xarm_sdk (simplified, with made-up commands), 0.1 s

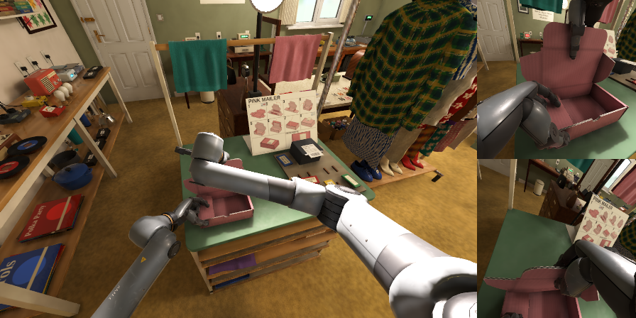R 590 37 962, -4 13 -99, 92 -38 -9, 0, tips 6 40 121, 23 46 121, 6 56 126, -14 68 121. L 488 83 853, 8 -66 -75, -100 -9 -2, 34, tips 17 -11 124, 26 -79 125, 6 -44 71, -13 -41 62. Base. Head -6 43. Camera 130 -8 1455, 73 -7 -68, -10 -100 0
right.set_servo_cartesian([590.3, 37.1, 961.5, -174.9, -6.0, 67.0])
right.set_gripper_position(0)
right.move_thumb(6.3, 40.5, 120.9)
right.move_index(23.4, 45.8, 121.3)
right.move_middle(5.6, 56.5, 126.0)
right.move_ring(-14.5, 68.1, 120.8)
left.set_servo_cartesian([487.9, 82.9, 853.2, -178.3, -41.3, -86.0])
left.set_gripper_position(298)
left.move_thumb(16.8, -11.4, 123.6)
left.move_index(26.4, -78.7, 124.8)
left.move_middle(5.6, -44.3, 71.2)
left.move_ring(-13.3, -41.1, 62.5)
base.move(0.0, 0.0, 0.0)
head.move(-5.7, 43.0)

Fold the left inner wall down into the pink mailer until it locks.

right.set_servo_cartesian([590.3, 37.1, 953.4, -174.3, -5.8, 66.4])
right.move_thumb(22.1, 70.9, 106.7)
right.move_index(22.4, 37.8, 117.3)
right.move_middle(5.6, 42.7, 119.4)
right.move_ring(-14.5, 60.1, 118.3)
left.set_servo_cartesian([486.0, 80.0, 843.6, -181.1, -32.2, -82.8])
left.set_gripper_position(281)
left.move_thumb(16.8, -13.4, 123.5)
left.move_index(26.4, -77.7, 124.8)
left.move_middle(5.6, -43.3, 72.2)
left.move_ring(-13.3, -40.1, 64.5)
head.move(-5.5, 43.0)
